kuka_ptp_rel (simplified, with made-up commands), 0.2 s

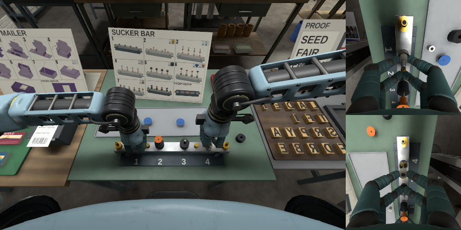R joints 112 44 -111 137 -83 75 89, 311 -114 136, 0 0 -100, -100 1 0, 11, tips 19 -14 130, 19 13 130, -19 6 128, -19 -6 128. L joints 75 48 -89 136 -105 90 87, 311 119 81, 0 0 -100, 100 0 0, 11, tips 19 14 130, 19 -13 130, -19 -7 128, -19 5 128. Torso joints 735. Base. Head 0 57. Camera 123 0 561, 54 0 -84, 0 -100 0

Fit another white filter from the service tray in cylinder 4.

R: PTP_REL {A1 -0.04, A2 -0.13, A3 0.01, A4 -0.06, A5 -0.02, A6 -0.04, A7 0.07}
R: GRIP(0.0)
L: GRIP(0.0)
L: SET_thumb({thumb_x 0.3, thumb_y 2.5, thumb_z 0.6})
L: SET_index({index_x 0.0, index_y -3.6, index_z 1.5})
L: SET_middle({middle_x 0.0, middle_y -2.2, middle_z 1.2})
L: SET_ring({ring_x 0.0, ring_y 2.2, ring_z 1.2})
